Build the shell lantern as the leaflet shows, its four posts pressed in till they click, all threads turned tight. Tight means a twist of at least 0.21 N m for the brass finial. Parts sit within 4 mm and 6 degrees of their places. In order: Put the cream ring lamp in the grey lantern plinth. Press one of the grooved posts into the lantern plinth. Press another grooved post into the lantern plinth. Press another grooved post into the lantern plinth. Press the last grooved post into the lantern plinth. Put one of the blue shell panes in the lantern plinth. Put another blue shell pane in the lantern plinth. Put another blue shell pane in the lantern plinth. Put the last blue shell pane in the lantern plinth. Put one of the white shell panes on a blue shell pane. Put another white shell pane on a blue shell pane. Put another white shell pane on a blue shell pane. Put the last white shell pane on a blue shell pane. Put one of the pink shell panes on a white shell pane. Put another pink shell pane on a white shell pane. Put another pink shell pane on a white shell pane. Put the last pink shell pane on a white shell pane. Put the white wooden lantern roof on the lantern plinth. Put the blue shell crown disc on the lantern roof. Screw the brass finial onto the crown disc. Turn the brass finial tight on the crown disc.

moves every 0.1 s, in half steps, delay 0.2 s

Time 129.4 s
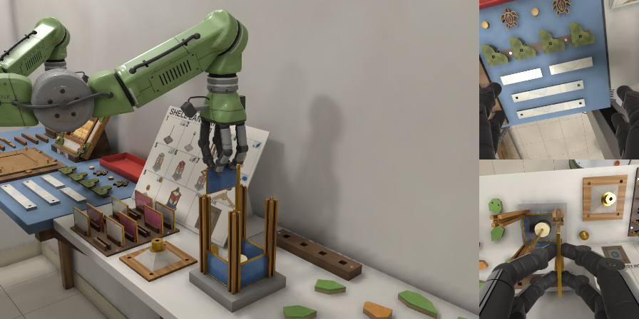C518 R489575485500600501436500577000t518493647i518508647m482508646r482492647e421538456 L366583601500600500547500412126t518574647i518426647m482426647r482574647e335547536

R498502498
R498506498e498502498
R498508498e498502498
R496512499502498500500e498506498
R498512498e498506498
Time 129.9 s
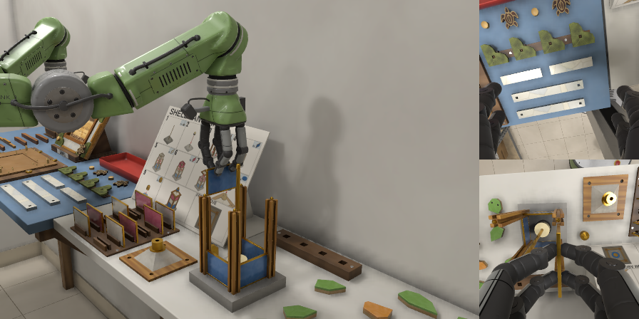C518 R489577485500600501435500576000t518493647i518508647m482508646r482492647e421538456 L366583601500600500547500412126t518574647i518426647m482426647r482574647e335547536

R498508498
hold
hold
hold
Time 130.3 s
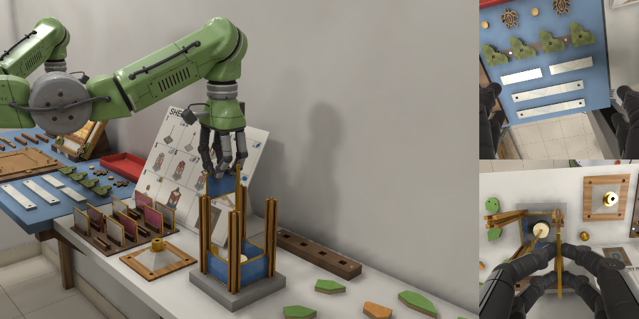C518 R489579485500600501435499576000t518493647i518508647m482508646r482492647e420539455 L366583601500600500547500412126t518574647i518426647m482426647r482574647e335547536

R498522500500500498500
R498550500498500498500
R498572498493500495500
R496580501488500489500
R494588501482500484500
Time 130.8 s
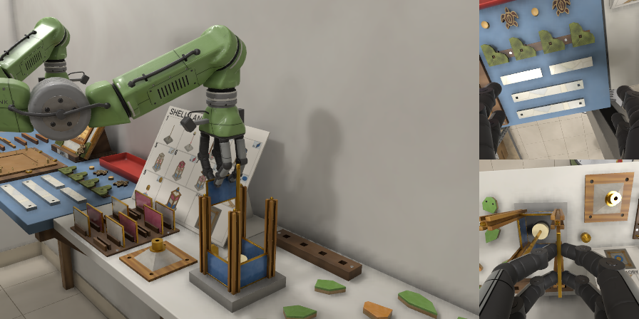C518 R489586485501600500435501576000t518493647i518508647m482508646r482492647e419545456 L366583601500600500547500412126t518574647i518426647m482426647r482574647e335547536

R494588503481500482500
R496584501486500486500
R496576501491500491500
R498560498495500495500
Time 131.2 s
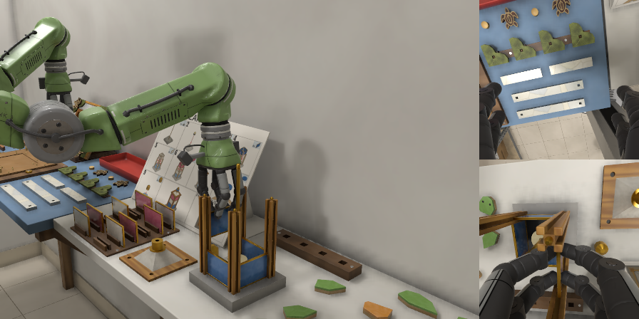C518 R489606485512598487436518575000t518492647i518508647m482508646r482492647e414555457 L366583601500600500547500412126t518574647i518426647m482426647r482574647e335547536

R498546498497500496500
R498532498
R498520498
R498510498i500486494m500489495r500514493
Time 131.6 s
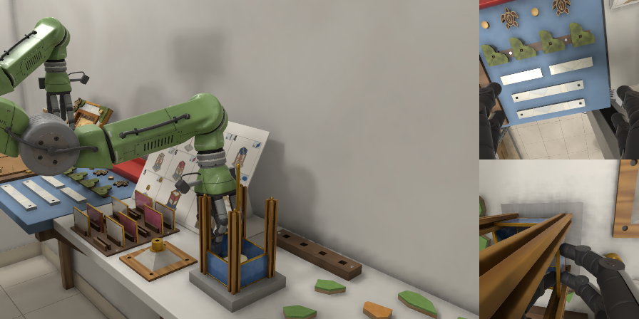C518 R488616486514598484437521574000t518492647i518508647m482507646r482492647e412558457 L366583601500600500547500412126t518574647i518426647m482426647r482574647e335547536

hold
hold
hold
Rt500505498i500493497m500494498r500507497
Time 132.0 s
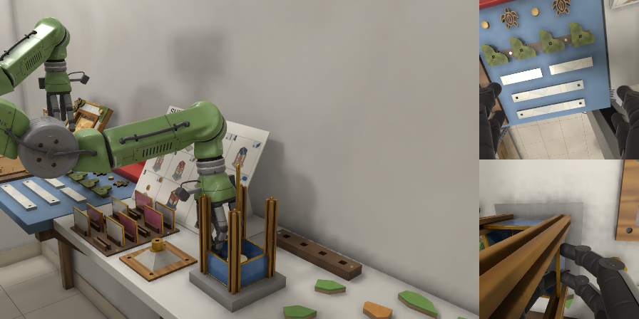C518 R488619485514598484437521574000t518492647i518508647m482507646r482492647e412559457 L366583601500600500547500412126t518574647i518426647m482426647r482574647e335547536

Rt500501500i500499500m500499500r500501500
Rt500499500i500501500m500501500r500499500
Rt500499500i500502500m500502500r500499500
Rt500498499i500502499m500502499r500498499
Rt500498499i500503499m500503499r500498499
Rt500495499i500505500m500505500r500496499
Rt500496500m500504501r500497500
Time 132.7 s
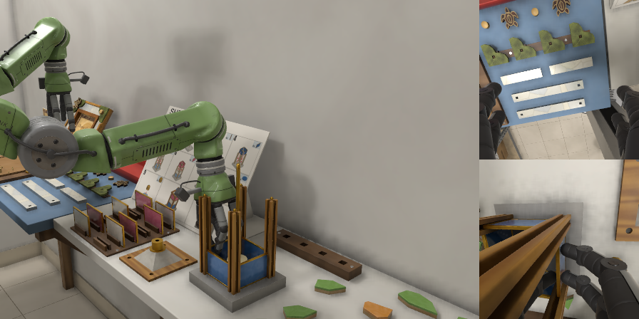C518 R488619485515598484437521574005t518489647i518510647m482510646r482489647e412559457 L366583601500600500547500412126t518574647i518426647m482426647r482574647e335547536

Rt500498500
Ri500501500
R498486500
R496464503
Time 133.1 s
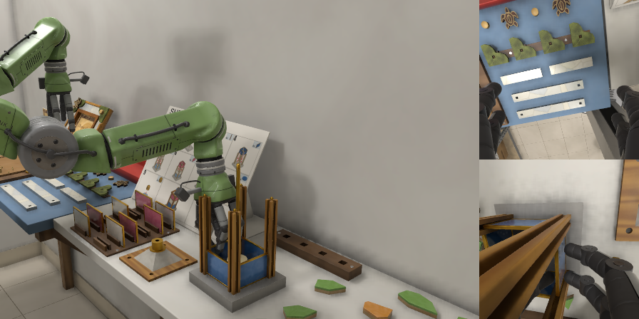C518 R488619485515598484437521574013t518485647i518514647m482514647r482486647e412559457 L366583601500600500547500412126t518574647i518426647m482426647r482574647e335547536

R496444503
R496430501 L498498498
R496426501
R498428500500502500500
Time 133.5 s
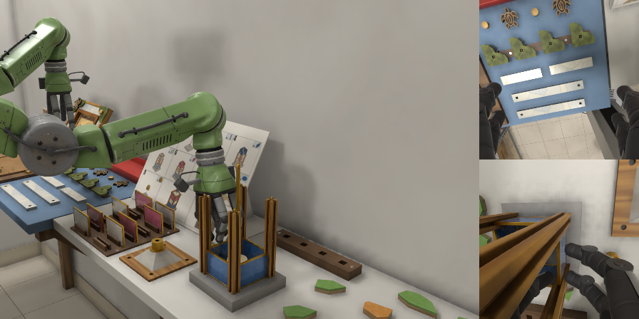C518 R488610486515598485437521574013t518485647i518514647m482514647r482486647e412556457 L366583601500600500547500412126t518574647i518426647m482426647r482574647e335547536

R495438505500506500500
R489452512500512502500
R485462522503520504500
R478464533505528503500
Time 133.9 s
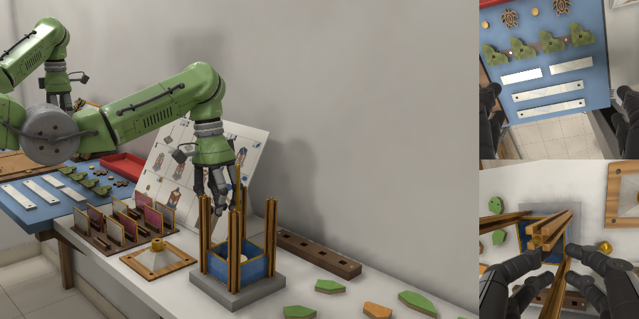C518 R487596487515598484439521576013t518485647i518514647m482514647r482486647e413552459 L366583601500600500547500412126t518574647i518426647m482426647r482574647e335547536

R473462540504534501500
R469462543504538501500
R468468545505540503500
R468478545506540503500e503470522
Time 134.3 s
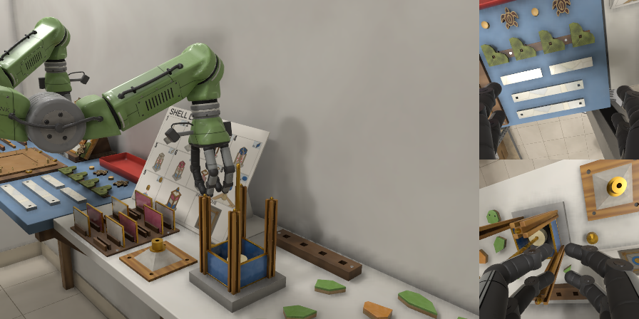C518 R483589495510598484456518588013t518485647i518514647m482514647r482486647e414547463 L366583601500600500547500412126t518574647i518426647m482426647r482574647e335547536

R468488547506538501500e498472518
R466500547506538501500e496484519
R464514549506538501500
R464526549506538499500
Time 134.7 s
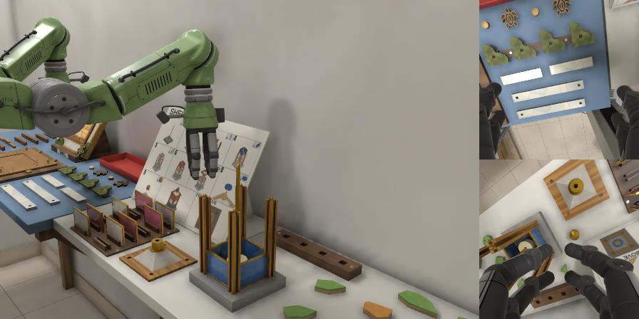C518 R475585506504599487486514598013t518485647i518514647m482514647r482486647e414542467 L366583601500600500547500412126t518574647i518426647m482426647r482574647e335547536

R464536549506538499500
R462544550506538499500
R463546552508540499500
R463546552508540497500
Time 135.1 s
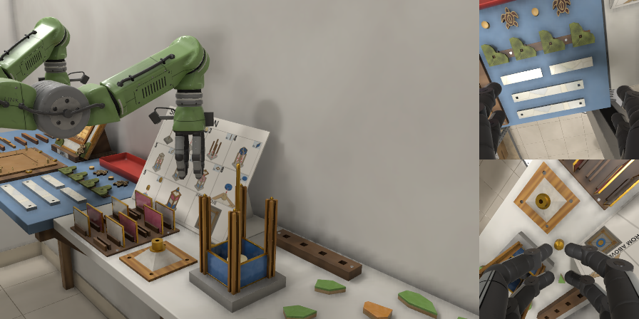C518 R468591516501599489511511599013t518485647i518514647m482514647r482486647e412547472 L366583601500600500547500412126t518574647i518426647m482426647r482574647e335547536

R462544550508538497500
R462544550508538499500
R465544551508540499500
R465546551506540497500
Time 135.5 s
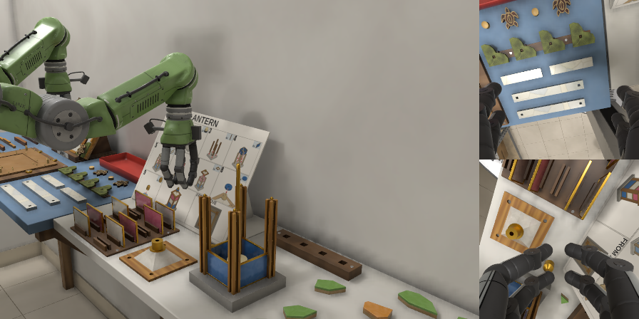C518 R459603529500600494542506591013t518485647i518514647m482514647r482486647e409554475 L366583601500600500547500412126t518574647i518426647m482426647r482574647e335547536

R462544550506538497500
R464542547508536497500
R471540540508530499500
R477540527506524499500
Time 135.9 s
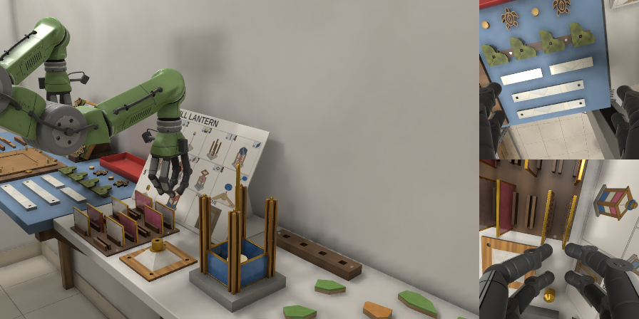C518 R452612540500600497565502576013t518486647i518514647m482514647r482486647e407556479 L366583602500600500547500412126t518574647i518426647m482426647r482574647e335547536

R488540516504514499500
R495540505502506500500
R500528498
R499512496
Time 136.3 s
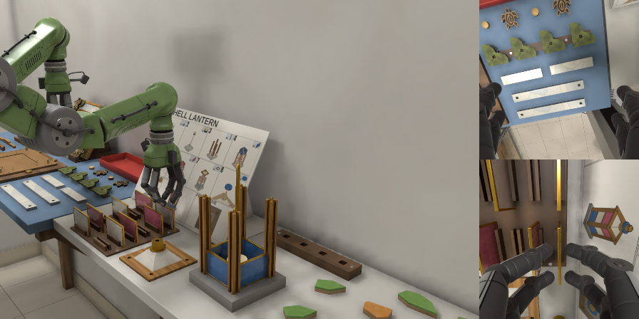C518 R449620545500600499573500568013t518486647i518514647m482514647r482486647e406557481 L366583602500600500547500412126t518574647i518426647m482426647r482574647e335547536

hold
hold
hold
hold
R499500496
